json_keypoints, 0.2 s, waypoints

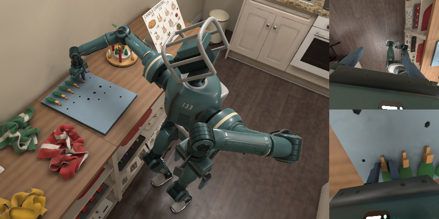R 302 -669 38, 0 0 -100, 90 43 0, 27. L 333 303 449, 0 0 -100, 0 -100 0, 110. Base. Camera 674 512 1232, -43 -46 -78, -79 61 8
{"right": {"points": [302.1, -668.8, 157.9, 280.4, -678.8, 38.0, 322.8, -658.8, 37.8]}, "left": {"points": [333.0, 303.2, 568.5, 333.1, 238.2, 448.5, 333.0, 368.2, 448.6]}, "base": [0.0, 0.0, 0.000]}

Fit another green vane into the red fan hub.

{"right": {"points": [302.3, -668.9, 158.1, 292.3, -673.4, 38.1, 311.4, -664.3, 38.0]}, "left": {"points": [333.3, 303.2, 568.4, 333.3, 238.3, 448.4, 333.2, 368.3, 448.4]}, "base": [-0.1, -0.1, 0.000]}
